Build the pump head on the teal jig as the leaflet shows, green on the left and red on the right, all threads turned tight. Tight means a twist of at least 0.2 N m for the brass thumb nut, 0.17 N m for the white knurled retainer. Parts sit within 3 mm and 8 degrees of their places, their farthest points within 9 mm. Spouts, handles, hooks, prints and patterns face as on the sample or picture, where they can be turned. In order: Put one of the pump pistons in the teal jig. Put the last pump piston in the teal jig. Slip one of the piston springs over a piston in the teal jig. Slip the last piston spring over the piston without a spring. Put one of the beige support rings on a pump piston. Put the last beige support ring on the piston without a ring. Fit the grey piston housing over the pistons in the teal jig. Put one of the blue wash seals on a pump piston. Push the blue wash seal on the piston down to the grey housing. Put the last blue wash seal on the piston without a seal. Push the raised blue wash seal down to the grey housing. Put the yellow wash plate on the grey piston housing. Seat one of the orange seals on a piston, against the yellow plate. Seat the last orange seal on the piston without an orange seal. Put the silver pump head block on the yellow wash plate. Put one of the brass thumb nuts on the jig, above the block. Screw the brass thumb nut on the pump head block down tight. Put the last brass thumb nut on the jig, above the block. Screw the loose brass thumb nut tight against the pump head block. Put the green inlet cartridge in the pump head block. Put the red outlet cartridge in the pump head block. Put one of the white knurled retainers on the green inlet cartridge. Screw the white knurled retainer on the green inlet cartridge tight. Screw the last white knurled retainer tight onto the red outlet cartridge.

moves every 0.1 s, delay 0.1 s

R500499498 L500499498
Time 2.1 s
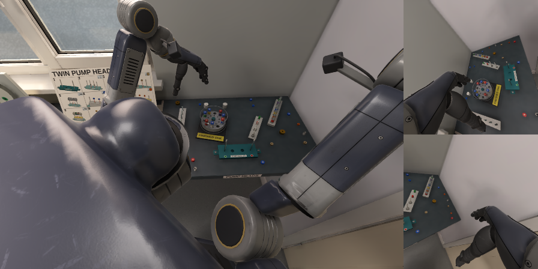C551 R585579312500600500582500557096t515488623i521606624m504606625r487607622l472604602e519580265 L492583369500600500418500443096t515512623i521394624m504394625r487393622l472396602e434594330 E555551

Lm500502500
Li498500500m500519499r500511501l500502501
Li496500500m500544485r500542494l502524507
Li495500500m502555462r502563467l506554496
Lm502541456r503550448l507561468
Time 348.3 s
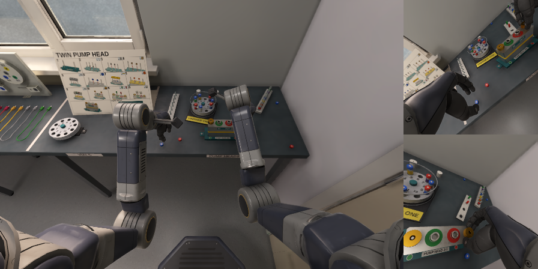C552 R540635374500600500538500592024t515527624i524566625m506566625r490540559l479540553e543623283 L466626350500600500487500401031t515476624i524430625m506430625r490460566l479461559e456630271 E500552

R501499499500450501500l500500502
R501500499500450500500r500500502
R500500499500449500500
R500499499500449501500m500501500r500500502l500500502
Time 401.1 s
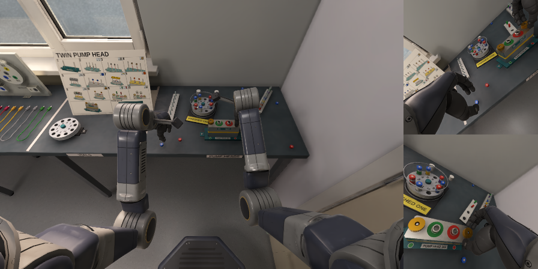C552 R540634374499600500536500593030t515524624i524569625m507570625r490541566l479539560e540623283 L466626350500600500487500401031t515476624i524430625m506430625r490460566l478461559e456630271 E500552

R509479512500497500500t500505500
R514487520500496500500t500501500i499500500m500500501
R518497525500495500500t501508498i499497499m500497499r500500499l500500499
R519501526500495500500t500501500i500499500m500498500r500499500l500499500
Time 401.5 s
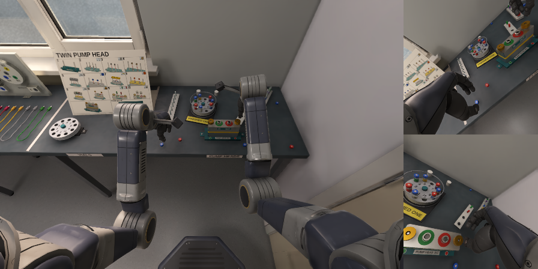C552 R545626381500600500532501595022t515529624i524565625m507567625r490541566l479539560e542617292 L466626350500600500487500401031t515476624i524430625m506430625r490460566l478461559e456630271 E500552

R518502523501496500500t500506499i500498500m500497499l500500499
R513501517501497500500t501512497i499495499m499494498r500500497l500500498
R508501511501498500500t500501500i499500500m500499500r500501500l500501500
R504500505t499494501i500501500m500501501r500500501l500500501
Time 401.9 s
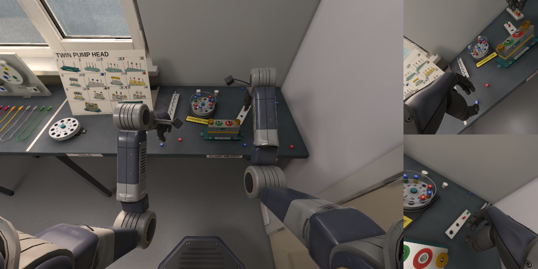C552 R551627389500600499527501596011t516536623i523562625m506562624r490540565l479539559e544613296 L466626350500600500487500401031t515476624i524430625m506430625r490460566l478461559e456630271 E500552

Ri501503501
Rr500500501
hold
B501500500
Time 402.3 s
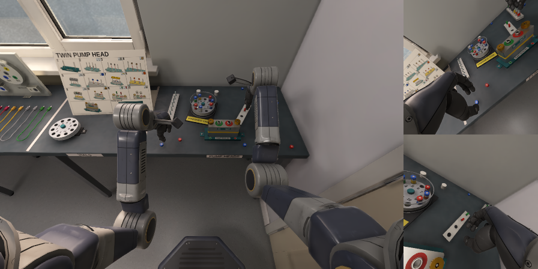C552 R552627391500600500526500597018t515531624i524564625m506563625r490540566l478539559e545613297 L466626350500600500487500401031t515476624i524430625m506430625r490460566l478461559e456630271 E500552

B508500500
B520500501
B530499501
B531499501
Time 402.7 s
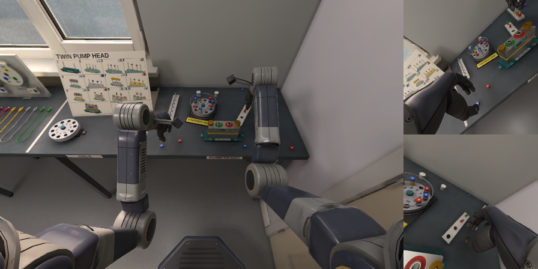C552 R552627392500600501526499597018t515530624i524564625m506563625r490540566l478539560e545613299 L466626351500600500487500401031t515476624i524430625m506430625r490460566l478461559e456630273 E500552

B524500500
B511500500
hold
hold
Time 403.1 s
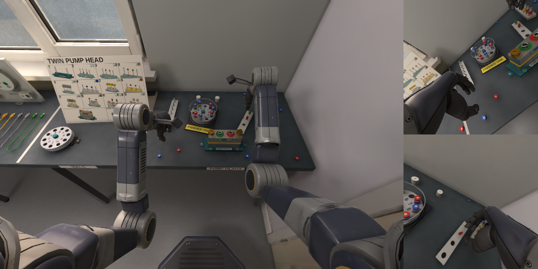C553 R552628390500600499526501597018t515530624i524564625m506563625r490540566l478539560e545612294 L466627349500600499487499401031t515476624i524430625m506430625r490460566l478461559e456630268 E500552

hold
hold
hold
hold
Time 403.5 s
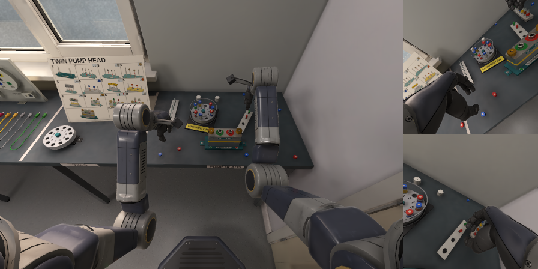C552 R552627391500600500526500597018t515530624i524564625m506563625r490540566l478539560e545612297 L466626350500600500487500401031t515476624i524430625m506430625r490460566l478461559e456630271 E500552

hold
hold
hold
R505505506500499500500
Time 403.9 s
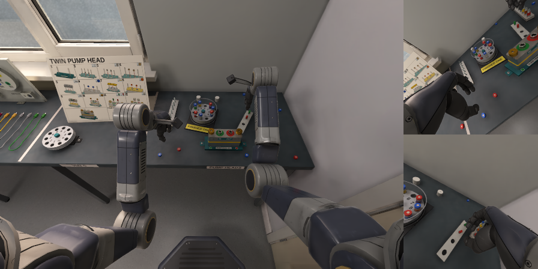C552 R552627391500600500526500597018t515530624i524564625m506563625r490540566l478539560e545613297 L466626350500600500487500401031t515476624i524430625m506430625r490460566l478461559e456630271 E500552

R510512515500497500500
R516518523500496500500
R519523528500495500500
R520524528501494500500
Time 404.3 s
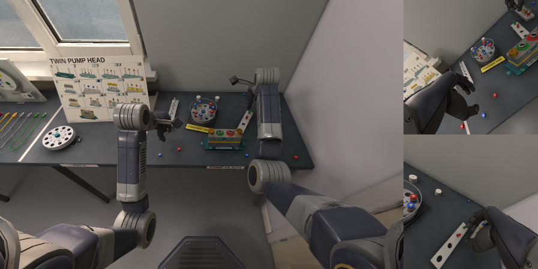C552 R557633399500600500521501598018t515530624i524564625m506563625r490540566l478539560e549608301 L466626350500600500487500401031t515476624i524430625m506430625r490460566l478461559e456630271 E500552

R517524525501495500500
R511520516501497500500
R505515506
R501508501
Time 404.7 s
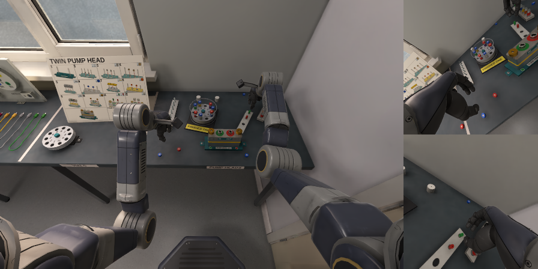C552 R563643408499600500515501599018t515530624i524564625m506563625r490540566l478539560e553603305 L466626350500600500487500401031t515476624i524430625m506430625r490460566l478461559e456630270 E500552

hold
hold
hold
hold
R500508499
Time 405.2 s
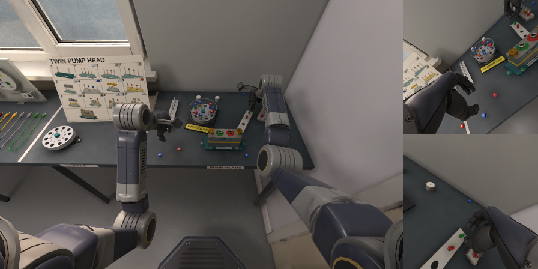C552 R563645408500600500515500599018t515530624i524564625m506563625r490540566l478539560e553603305 L466626350500600500487500401031t515476624i524430625m506430625r490460566l478461559e456630271 E500552

R500516499500499499500
R500517499
R500513499500500500500
R500508498
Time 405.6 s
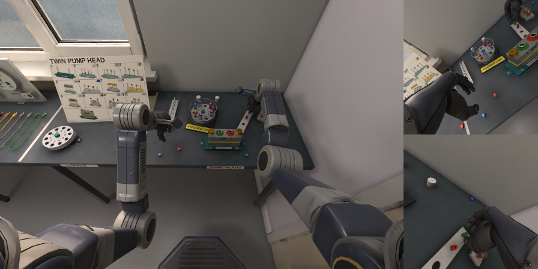C552 R563651409500600500514500599018t515530624i524564625m506563625r490540566l478539560e553604305 L466626350500600500487500401031t515476624i524430625m506430625r490460566l478461559e456630271 E500552

hold
hold
Rt500504500i500496500m500497500
Rm500496500
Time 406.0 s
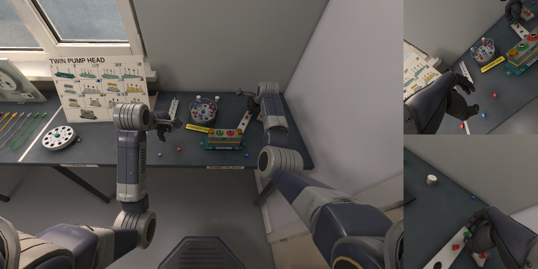C552 R563652408500600500515500599017t515531624i524563625m506563625r490540566l478539560e553604305 L466626350500600500487500401031t515476624i524430625m506430625r490460566l478461559e456630271 E500552

Rt500504500i500495500m500496500
Rt500504500i500495500m500496500
Ri500495500m500496500
Rt500503500i500495500m500496500
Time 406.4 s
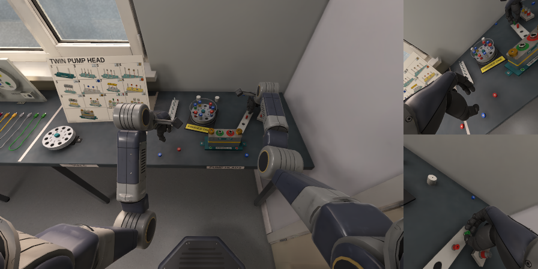C552 R563653408500600500515500599007t515536624i524558625m506558625r490540566l478539560e553604305 L466626350500600500487500401031t515476624i524430625m506430625r490460566l478461559e456630271 E500552

Rt500504500i500495500m500495500
Rt500499500i500494500m500495500
Rt500501500i500498500m500499500
Rt501505498i499498498m500500499r500500499l501500499
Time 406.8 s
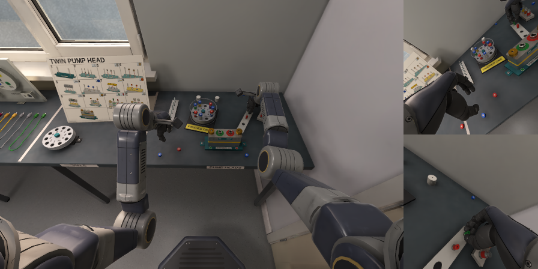C552 R563652408500600500515500599003t514535625i524553626m506553626r490540566l478539560e553604305 L466626350500600500487500401031t515476624i524430625m506430625r490460566l478461559e456630271 E500552

R499498499r500500497l501500497
R499490499t501507498i499498499m500498499
R499481497i499496499r500500497
R495474493t501505499r500501498l500501498
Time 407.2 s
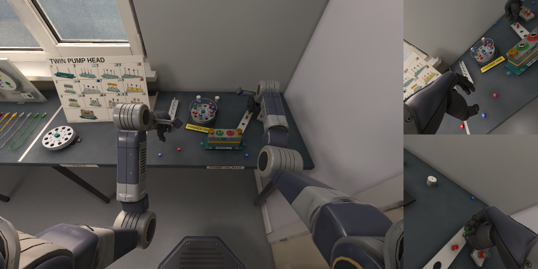C552 R563650408500600500515500599002t515538624i524554626m506555625r490540563l479539557e553604305 L466626350500600500487500401031t515476624i524430625m506430625r490460566l478461559e456630270 E500552

R489472487500499500500r500501498
R481477479500498500500
R476483473500498500500
R471486468500498500500
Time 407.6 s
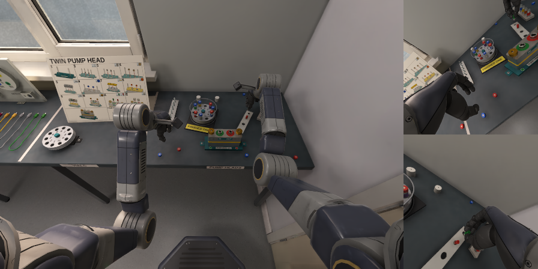C552 R556639400500600501513499599002t515537624i524554626m506554625r490541561l479540555e549610299 L466626350500600500487500401031t515476624i524430625m506430625r490460566l478461559e456630271 E500552

R469486465499497500500
R467487463499497500500
R467486463499497500500
R467486462499497500500
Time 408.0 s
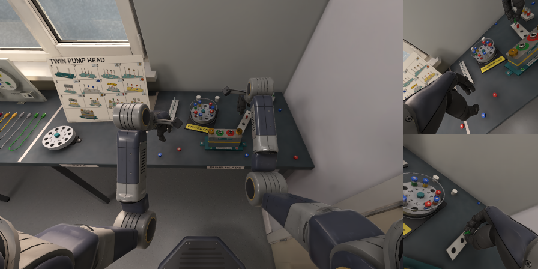C552 R542633385500600500508500600002t515537624i524554626m506554625r490541561l479540555e544618290 L466626350500600500487500401031t515476624i524430625m506430625r490460566l478461559e456630271 E500552

R467486463500497500500
R467486463500497500500
R467487464499497500500
R470488467499498500500
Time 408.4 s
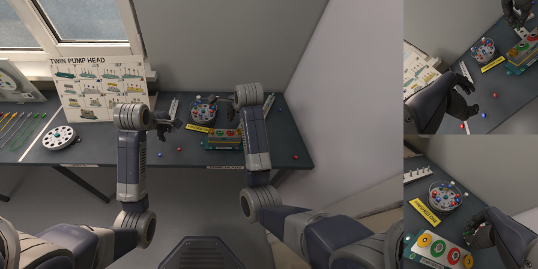C552 R530628371501600501504499600002t515537624i524554626m506554625r490541561l479540555e541622284 L466626350500600500487500401031t515476624i524430625m506430625r490460566l478461559e456630271 E500552

R476491472499498500500
R484499482
R492506491
R497506496
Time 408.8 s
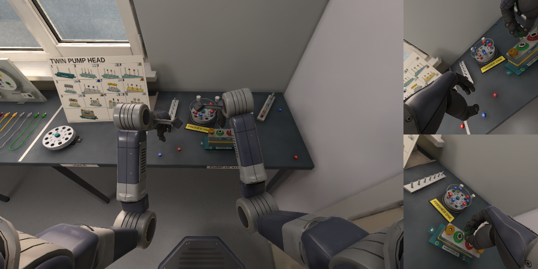C552 R520626361501600500502500600002t515537624i524554626m506554625r490541561l479540555e539625279 L466626350500600500487500401031t515476624i524430625m506430625r490460566l478461559e456630271 E500552

hold
hold
hold
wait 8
R500504498500499501500
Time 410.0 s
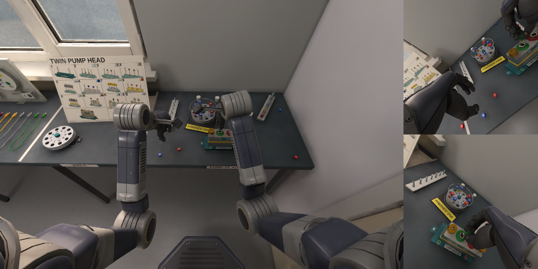C552 R520627361501600500502500600002t515537624i524554626m506554625r490541561l479540555e539625278 L466626350500600500487500401031t515476624i524430625m506430625r490460566l478461559e456630271 E500552

R500509497
R501510498
R500510499
R500510499
